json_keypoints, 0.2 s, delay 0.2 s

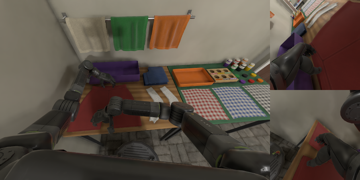R 242 219 826, 0 0 -100, -15 99 0, 85, tips 15 -3 124, 21 96 125, 4 97 125, -12 98 122, -27 94 107. L 541 268 825, 0 -1 -100, -17 99 -1, 60, tips 15 -10 125, 21 -84 126, 4 -84 125, -12 -85 122, -27 -87 109. Base. Head 5 52. Camera 75 9 1418, 60 5 -80, 9 -100 0
{"right": {"points": [242.3, 218.6, 945.7, 249.7, 166.8, 825.7, 234.2, 270.5, 825.7], "thumb": [15.3, -3.2, 124.3], "index": [21.0, 96.4, 125.4], "middle": [4.1, 96.9, 125.3], "ring": [-12.4, 97.7, 121.6], "little": [-27.3, 93.8, 107.4]}, "left": {"points": [540.8, 268.2, 945.1, 534.0, 306.9, 824.9, 547.1, 228.2, 825.3], "thumb": [15.1, -9.6, 124.6], "index": [21.0, -84.3, 125.5], "middle": [4.1, -84.5, 125.3], "ring": [-12.4, -84.9, 121.6], "little": [-27.5, -86.7, 108.8]}, "base": [0.0, 0.0, 0.000], "head": [0.087, 0.906]}

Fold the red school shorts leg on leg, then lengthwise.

{"right": {"points": [241.5, 219.2, 943.4, 249.1, 167.3, 823.4, 232.8, 270.8, 823.4], "middle": [4.1, 97.5, 125.3], "ring": [-12.5, 98.1, 121.7], "little": [-28.1, 97.2, 105.5]}, "left": {"points": [541.0, 267.2, 942.7, 534.1, 307.1, 822.8, 546.9, 227.8, 822.6], "thumb": [15.2, -9.3, 124.6], "index": [20.9, -84.5, 125.5], "middle": [4.1, -84.7, 125.3], "ring": [-12.5, -84.4, 121.6], "little": [-27.5, -86.8, 108.8]}, "base": [-0.1, -0.2, 0.000]}
